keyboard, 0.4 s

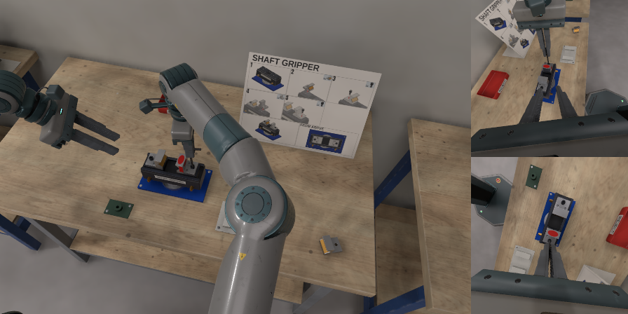R -106 751 521, 0 100 0, 3 0 100, 5. L -299 689 499, 62 78 9, 14 0 -99, 35. Base. Camera 941, 2 83 56, 100 -3 0

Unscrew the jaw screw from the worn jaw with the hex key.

R> d1 q46 x5
